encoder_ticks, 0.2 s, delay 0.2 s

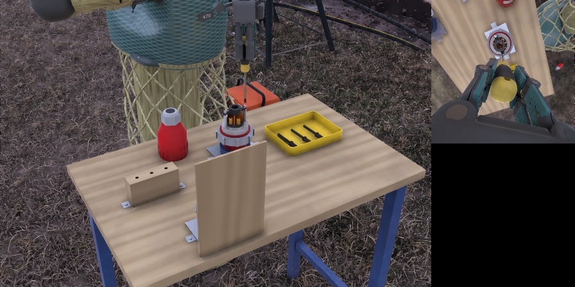R joints 108 47 89 118 -73 -94 -155, 617 -134 331, 0 1 -100, -72 69 1, 31. Torso joints 728. Base. Camera 1723 -943 913, -71 45 -54, 55 84 -2
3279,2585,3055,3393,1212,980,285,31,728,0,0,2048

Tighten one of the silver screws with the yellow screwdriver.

3279,2588,3054,3398,1211,982,286,22,728,0,0,2048
